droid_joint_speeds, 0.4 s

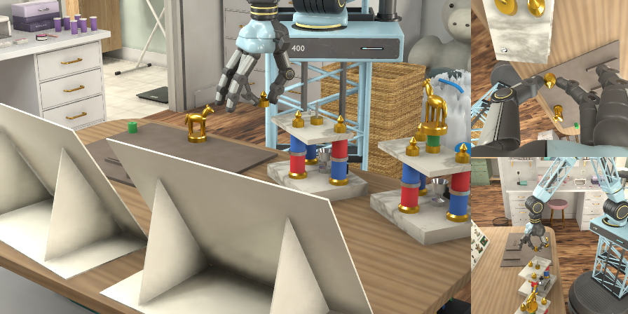R joints 17 25 7 114 -5 42 53, 631 -122 187, -1 -1 -100, 50 -87 1, 21, tips 0 -23 176, 30 95 176, 0 22 178, -30 95 176. Torso joints 505. Camera 2351 1 659, -94 -10 -34, -10 99 -2

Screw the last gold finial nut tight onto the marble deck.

[-0.26, -0.07, 0.10, 0.03, -0.05, 0.06, 0.07, 0.96, 0.000, 0.000, 0.000, 0.000, 0.000, 0.000, 0.000, 0.000, 0.000, 0.000, 0.000, 0.000, 0.000]
